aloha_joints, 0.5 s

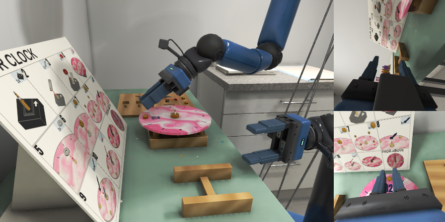R joints -37 12 93 -23 -58 -151, 593 79 953, 77 16 -62, 20 -98 0, 20. L joints -12 -39 104 -128 -36 44, 368 263 920, 96 28 0, 0 0 -100, 60. Torso joints 728. Base. Camera 574 682 1157, -6 -93 -36, -100 6 1
[-0.204, -0.678, 1.822, -2.236, -0.636, 0.773, 0.63, -0.649, 0.209, 1.625, -0.410, -1.016, -2.630, 0.22, 0.728, 0.000, 0.000, 0.000]

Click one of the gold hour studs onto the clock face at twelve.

[-0.201, -0.678, 1.822, -2.239, -0.634, 0.776, 0.63, -0.567, -0.028, 1.917, -0.385, -1.063, -2.668, 0.22, 0.728, 0.000, 0.000, 0.000]
